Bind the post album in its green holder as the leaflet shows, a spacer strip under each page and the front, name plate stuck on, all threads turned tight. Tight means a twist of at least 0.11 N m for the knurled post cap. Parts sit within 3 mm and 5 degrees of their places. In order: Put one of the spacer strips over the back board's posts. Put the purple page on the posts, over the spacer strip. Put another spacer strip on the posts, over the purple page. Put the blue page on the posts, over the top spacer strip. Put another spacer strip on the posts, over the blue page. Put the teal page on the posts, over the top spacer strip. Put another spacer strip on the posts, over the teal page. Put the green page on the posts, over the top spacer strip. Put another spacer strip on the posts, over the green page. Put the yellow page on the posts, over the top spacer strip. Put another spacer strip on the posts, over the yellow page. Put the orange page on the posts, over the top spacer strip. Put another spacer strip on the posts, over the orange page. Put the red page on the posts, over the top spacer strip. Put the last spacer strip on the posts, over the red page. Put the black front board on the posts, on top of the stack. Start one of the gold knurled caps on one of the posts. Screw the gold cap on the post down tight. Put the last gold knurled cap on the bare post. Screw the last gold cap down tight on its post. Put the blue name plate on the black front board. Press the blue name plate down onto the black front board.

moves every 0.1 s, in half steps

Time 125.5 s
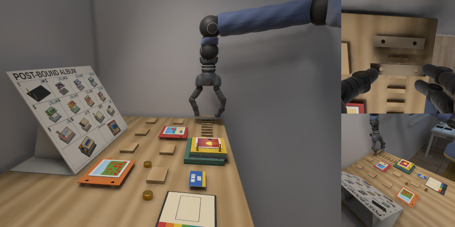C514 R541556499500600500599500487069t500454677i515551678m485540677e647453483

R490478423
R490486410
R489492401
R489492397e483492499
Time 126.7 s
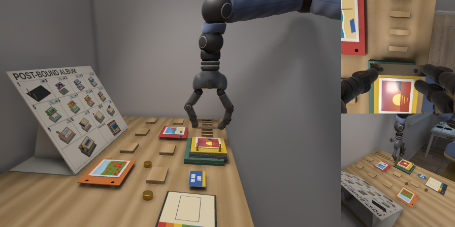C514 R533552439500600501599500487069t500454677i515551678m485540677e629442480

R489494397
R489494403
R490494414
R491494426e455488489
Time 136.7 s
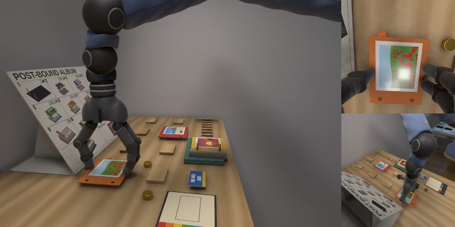C514 R462564383500600500599500487083t500446676i515552678m485552678e544438443

Rt500505500i500495500m500495500
hold
Rt500505499i500495500
Rt500505497i500495498m500495498
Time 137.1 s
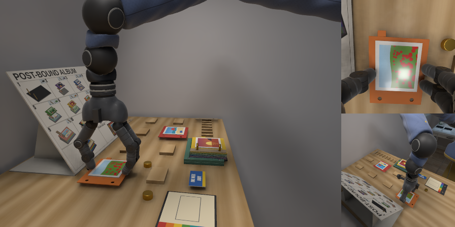C514 R462564383500600500599500487077t500450676i515550678m485550678e544438443

Ri500495497m500499500
Rt500502501i500498500m500498500
Rt500506502i500496501m500495501
Rt500508501i500493501m500493500
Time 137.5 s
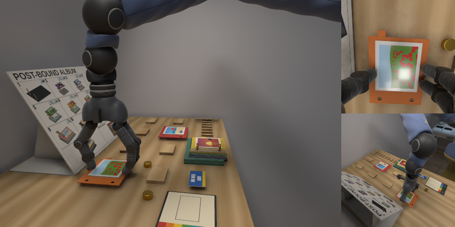C514 R462564383500600500599500487075t500452676i515550677m485550678e544438443

R503490497
R502478496t500508499i500492500m500492500
R501460498
R503444499
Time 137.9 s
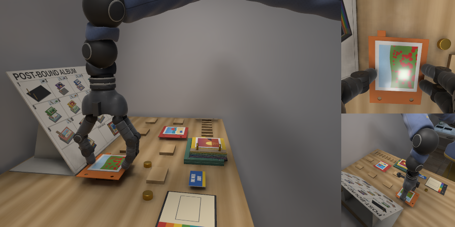C514 R462558384500600500599500487075t500451677i515549678m485549678e546435443

R512432503
R526430511e533462508
R550444529501500498500e554466526
R577464543e573482548
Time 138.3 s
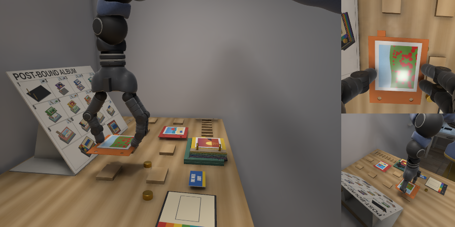C514 R470546388500600500599500487075t500451676i515549678m485549678e554427446

R588482553e581496558
R590492553e584502557
R593498552e587506556
R593498552e590508553
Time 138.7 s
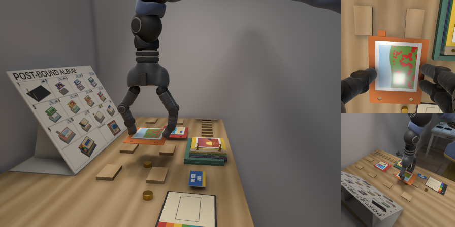C514 R489545400499600500599501488075t500451676i515549678m485549678e573426458

R593498552e593510552
R595498553e596514550
R593496552e600516547
R593498552e600518540
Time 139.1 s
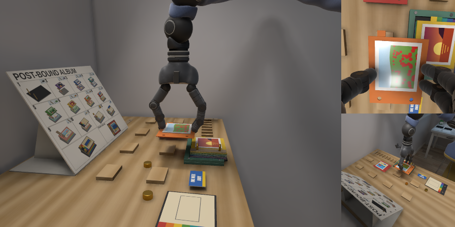C514 R509545412499600500599501488075t500451676i515549678m485549678e594429469

R587500550e599520538
R582504548e593524533
R570510540e580526527
R560516533e566530523
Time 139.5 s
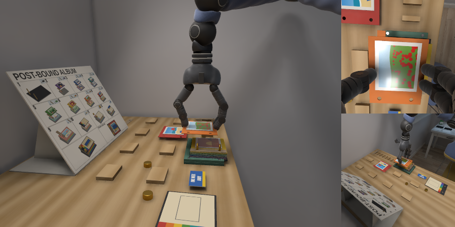C514 R526547423499600500599501488075t500451676i515549678m485549678e614433476

R542520523e546528519
R528520515e531522514
R515512505e515514507
Re507506503
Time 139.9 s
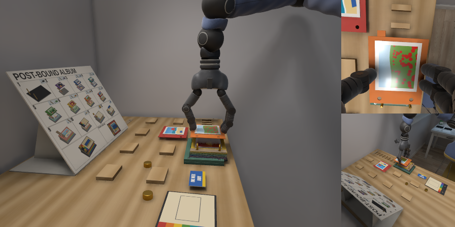C514 R531551426500600500599500487075t500451676i515549678m485549678e621437478

R501498498
hold
R500498496
R500498485
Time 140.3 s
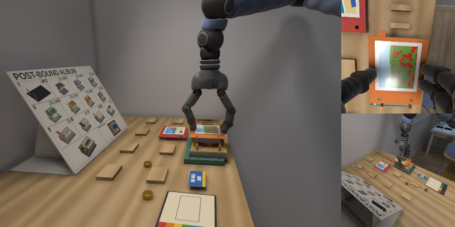C514 R531551426500600500599500487075t500451676i515549678m485549678e621437478

R500498476
R498498471
R499500469499500497500
R499500473
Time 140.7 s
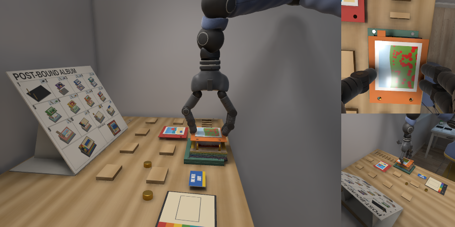C514 R531551420501600500599499488075t500451676i515549678m485549678e617436477

R499500482
R500500489
R501502494
R502504496
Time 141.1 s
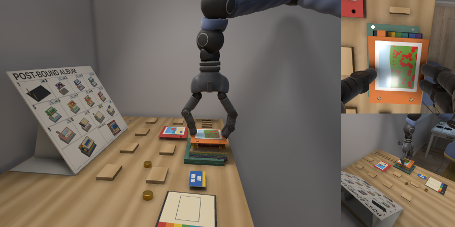C514 R531552418501600500599499487075t500451676i515549678m485549678e615436477

R501506498
R501506498
R499506497
R501506498
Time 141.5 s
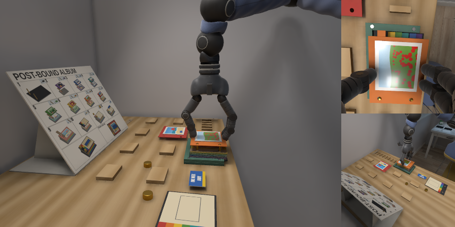C514 R531554418501600500599499487075t500451676i515549678m485549678e614437477

R502506496
hold
hold
R501498498
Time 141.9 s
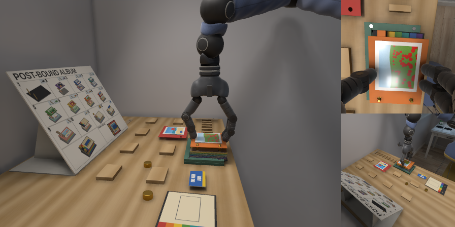C514 R531555418501600500599499487075t500451676i515549678m485549678e614438478

Re504498500
hold
hold
hold
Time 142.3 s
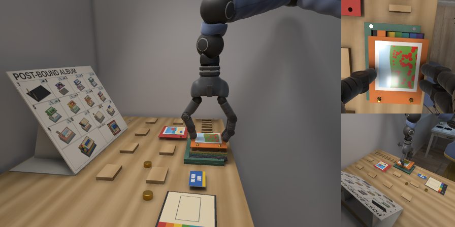C514 R531555418501600500599499487075t500451676i515549678m485549678e614437477

R499506497
R500514496
R502512496
hold
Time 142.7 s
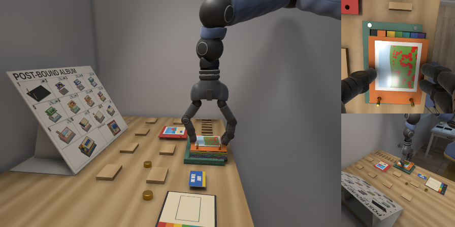C514 R531558418502600500599498487075t500451676i515549678m485549678e613438477

hold
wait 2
Rt500507499i500495499m500495499
Rt500502500i500498500m500498500
Rt500499500i500501500m500501500
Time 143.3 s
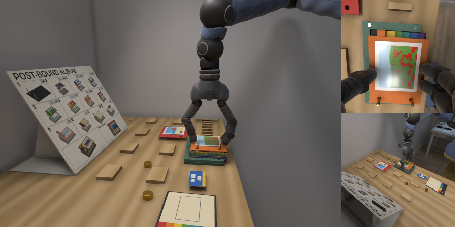C514 R531558418501600500599499487075t500451676i515549678m485549678e613438478

Rt500497500i500502500m500502500
Rt500496500i500504500m500504500
Rt500495500i500503500m500503500
hold
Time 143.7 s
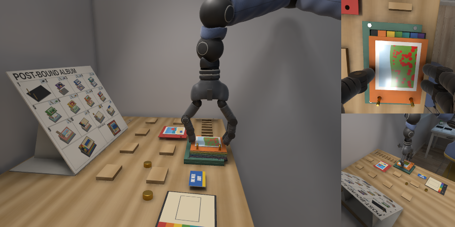C514 R531558418501600500599499487082t500447677i515552678m485552678e613438478

hold
R500494500
R502482510
R505470524
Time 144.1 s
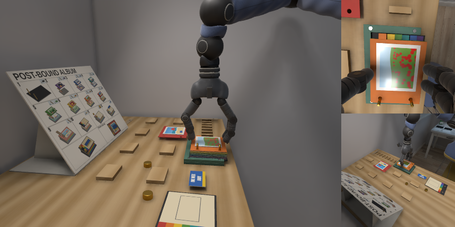C514 R531555420501600500599499488083t500446676i515552678m485552678e615438478

R508474550500510500500
R511486573500524500500e558518513
R510496581500544500500e556522512
R510498577502562501500e550526511
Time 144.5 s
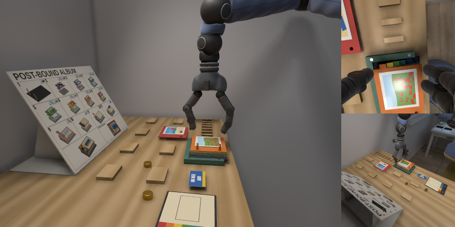C514 R533553436501600499593499464083t500446676i515552678m485552678e626440480

R511500568503570499500e542526510
R509498563503570499500e536522507
R507498558503570499500e532522508
R509498554503570499500e530520507
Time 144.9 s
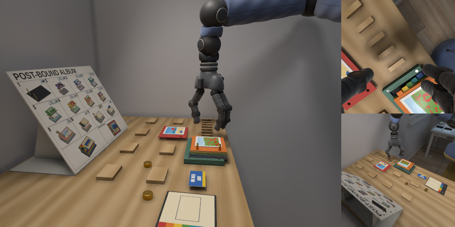C514 R535553450501600498563498422083t500446676i515552678m485552678e634445482

R509500552503570499500e528518506
R508498552503570499500e526518505
R508498552502570501500e524520504
R507498549503570499500e522520505
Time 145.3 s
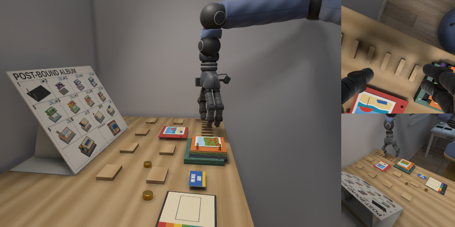C514 R536554461500600498515498401083t500446676i515552678m485552678e640448482

R507498549503570499500e518516504
R507498549503570499500e516514503
R507498549502570501500e514514502
R507498547502570501500e516516503
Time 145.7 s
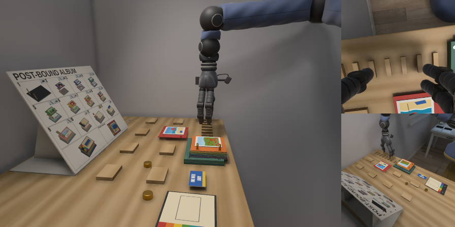C514 R537554473500600499463499407083t500446676i515552678m485552678e643451483

R508498550503570499500e516514503
R508498550503570499500e510514502
R508498552501570498500e505514502
R507498553501570498500e505512502
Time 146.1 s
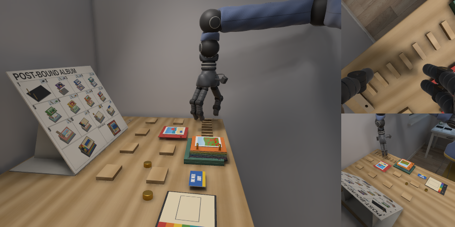C514 R539554483500600499426499433083t500446676i515552678m485552678e646454483

R508498556503570499500e505512502
R510498557503570499500e505512502
R509498563503570499500e504508502
R511500568503568499500e499508502
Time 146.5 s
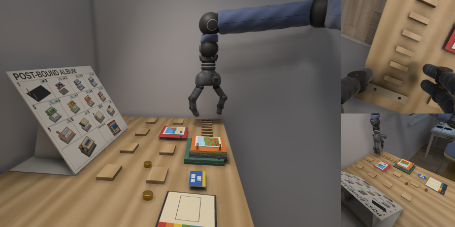C514 R540554498500600499401500486083t500446676i515552678m485552678e647455484

R511500573502558501500e499510502
R511502573502544501500e495508502
R509502563503524499500
R507502547
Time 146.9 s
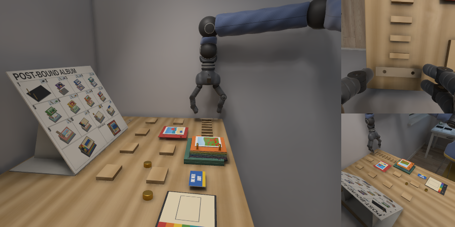C514 R542556513500600499401500514083t500446676i515552678m485552678e646456484

R505500524
hold
R499496497502500501500
hold
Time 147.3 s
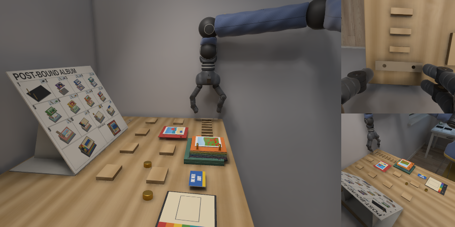C514 R543556515500600500401500513083t500446676i515552678m485552678e646457484

R501498498
R497508501500498500500
R497518503
R497526501502498501500
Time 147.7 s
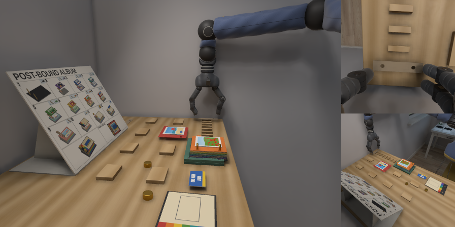C514 R542559516500600499401500513083t500446676i515552678m485552678e645457484

R498526499
R499520497
R502514496
hold
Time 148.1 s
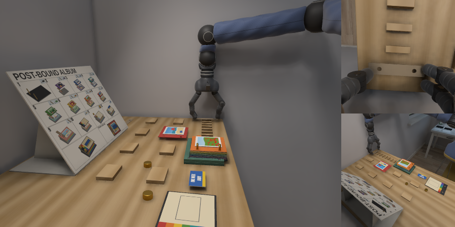C514 R542564516500600500401500512083t500446676i515552678m485552678e644459485

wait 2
R501500498t500504500i500496500m500496500
Rt500505500i500495500m500495500
hold
Rt500505499i500495500m500495497
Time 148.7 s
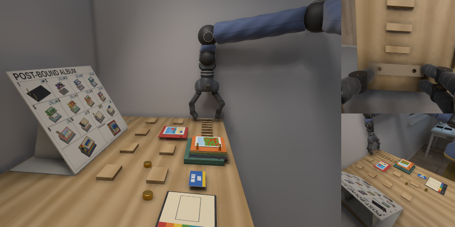C514 R542564516500600500401500512078t500449676i515551678m485548678e644459485

Rt500505498
Rt500503499i500495499
Rt500500501
hold
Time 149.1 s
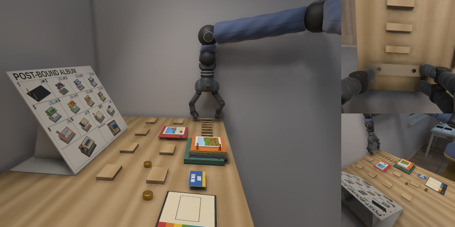C514 R542564516499600500401499512074t500450676i515549677m485544676e645459485

Rt500504500i500500501
Rt500508498i500497501m500497499
Rt500511497i500495501m500494498
Rt500512497i500493500m500494498
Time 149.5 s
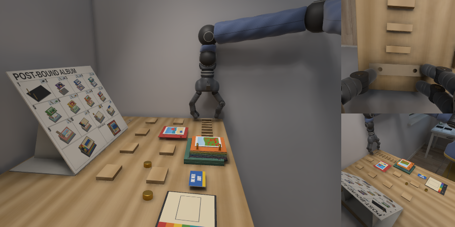C514 R542564516500600500401499512071t500452675i515550678m485542675e645459485

R499498497t500510498
R499488497
R500476496t500508499
R501462487e499486497
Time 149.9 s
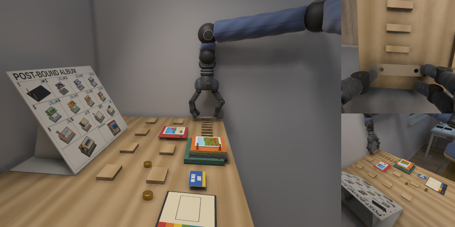C514 R542561516500600500401500512068t500454674i515551678m485538673e645459485

R500456476
R495462452500492500500
R492474431500482500500
R492486420499462497500
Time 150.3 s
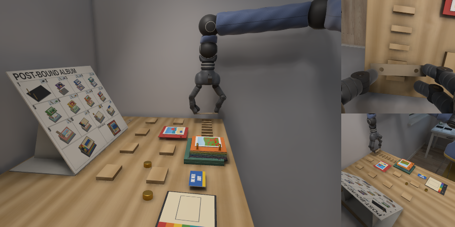C514 R541555505499600501400499503068t500454674i515552678m485538673e647456484

R492492415498442499500e496490498
R491494417498432499500e496488498
R493492422498432499500e494494499
R493494427498432499500e494494499
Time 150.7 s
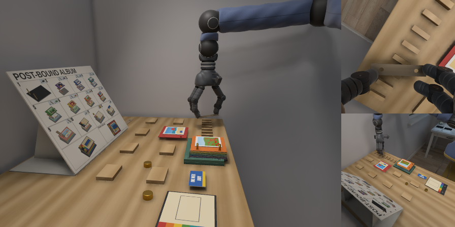C514 R539554490500600501408500461068t500454674i515552678m485538673e646454484

R493496431498432499500e494494499
R493494433498432499500e494492499
R493494438497432501500e492492499
R492494439497432501500
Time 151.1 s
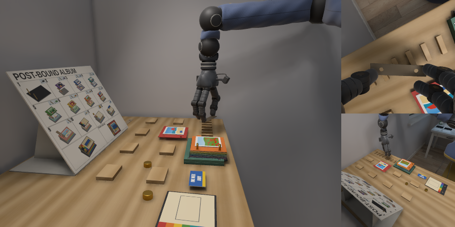C514 R537553475500600500444500417068t500454674i515552678m485538673e644452483

R494494440500434500500
R495496438500432500500
R495494438498432499500e486488498
R494494440498432499500e484486497
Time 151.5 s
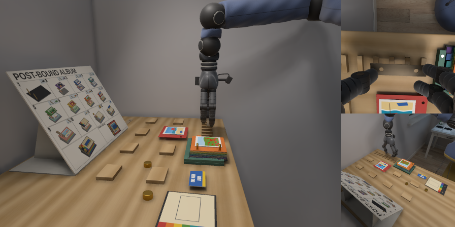C514 R536553464500600501486501401068t500454674i515552678m485538673e640449483

R494494440498432499500e483490499
R495496438498434499500e483492499
R495494438499434502500e482488496
R495494438499432502500e482488496
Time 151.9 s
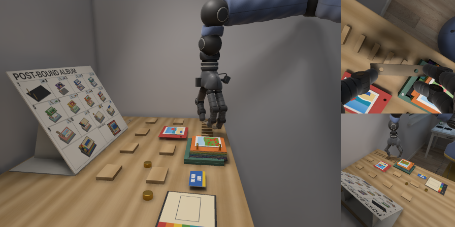C514 R535552450500600501541501409068t500454674i515552678m485538673e636446482

R495494438498432499500
R494496436498432499500
R493494433498434499500
R493494427498434499500e468484494
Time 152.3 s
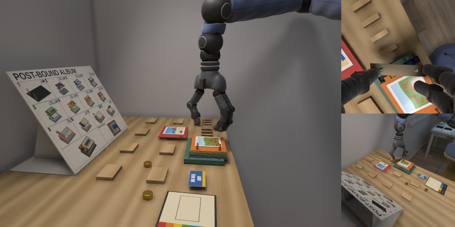C514 R533552436500600501580500440068t500454674i515552678m485538673e629442481

R492494424497434501500e465480491
R492494420499434502500e459478488
R493494418500438500500
R491494422498458499500
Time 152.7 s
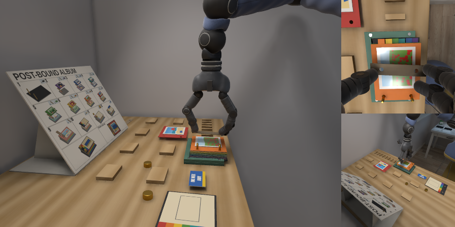C514 R531551421500600501598500479068t500454674i515552678m485538673e618436477

R492494431498480499500
R495496443497492501500
R497496457e480492491
R500496476e490494493
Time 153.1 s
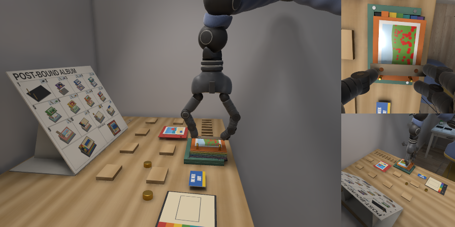C514 R530551408500600500599500489068t500454674i515552678m485538673e609433475

R500496491e500502500
Re507506503
R501498498
R500498496
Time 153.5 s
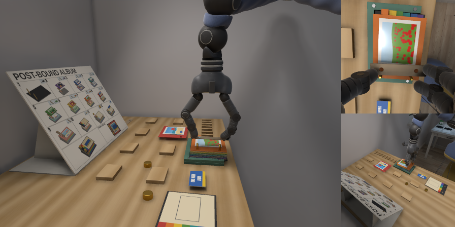C514 R530551408500600500599500489068t500454674i515552678m485538673e609432474

R496498485501502498500
R492500474500502496500
R491500472500502496500
R493502477500502496500
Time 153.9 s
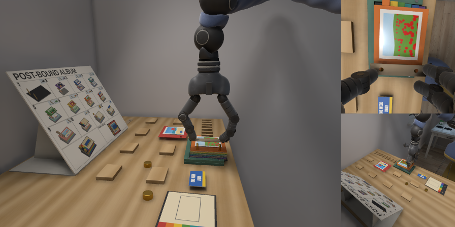C514 R528552404503600500599497487068t500454674i515552678m485538673e603431473

R497502488
R500504496
R502504496
R502504496
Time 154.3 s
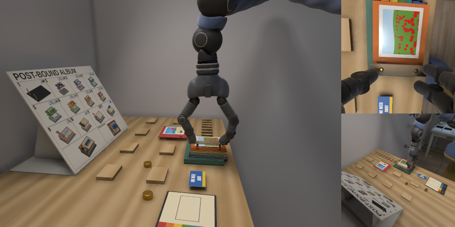C514 R528553403503600499599497487068t500454674i515552678m485538673e601432472

R499504497
R501506498
R502508496
R502508496
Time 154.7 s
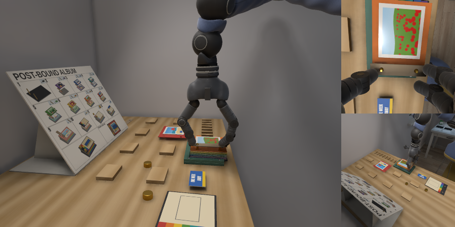C514 R528555403503600499599497487068t500454674i515552678m485538673e600433472

R502510496
R501510498
R501506498
hold
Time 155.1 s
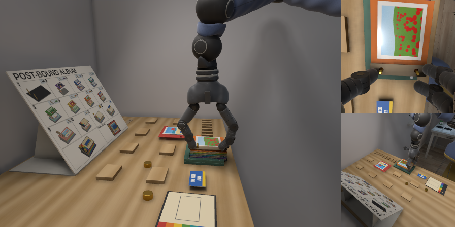C514 R528557403503600499599497487068t500454674i515552678m485538673e599434473

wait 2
Rt500503499i500495499
Rt500501500i500499500
Rt500498502i500502500m500502503
Rt500497502i500503500m500503504
Rt500495502i500505500m500504504
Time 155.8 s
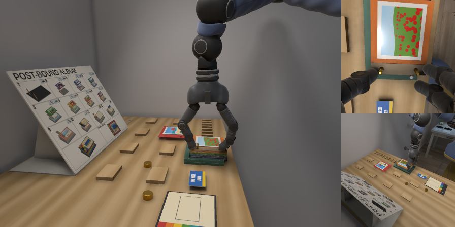C514 R528557403503600499599497487071t500453676i515553678m485540676e599434473

Rt500494501i500503500m500509503
Ri500499500m500509501
Ri500497500m500508500
Rt500497500m500505500
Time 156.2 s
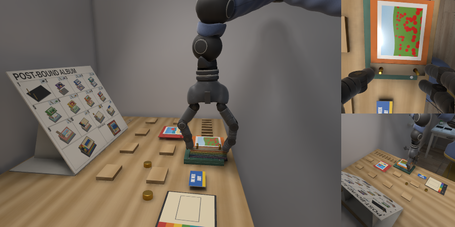C514 R528557403503600499599497487082t500447677i515554678m485549678e599434473

hold
R500488500
R498468504
R490460522
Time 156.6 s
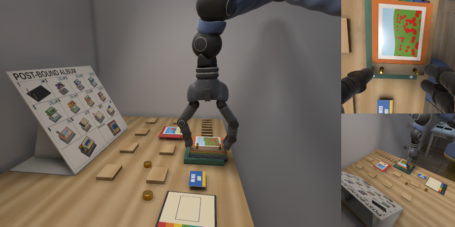C514 R528554404503600500599497487084t500445677i515553678m485552678e601433473

R480468550t500501500e534494507
R469482574e534502511
R465490587501500503500e532512512
R463496593e527516512
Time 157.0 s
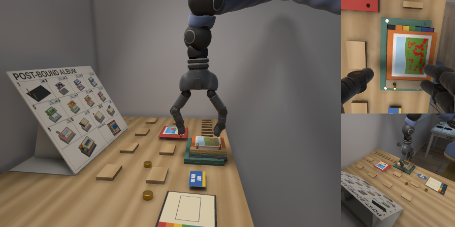C514 R522550418503600499599497487084t500446677i515553678m485552678e607433474

R463498593e521518512
R464498591e513518510
R463498593503502503500e510512507
R463498593e506510505
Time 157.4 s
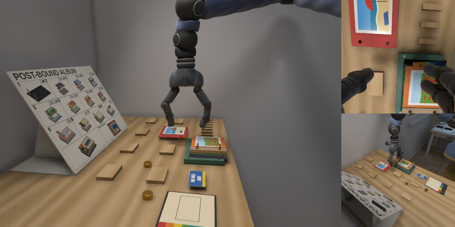C514 R514550439502600499599498487084t500446677i515553678m485552678e611435476

R463500593503500503500e498512504
R465506587e494512504
R470512576
R476518559
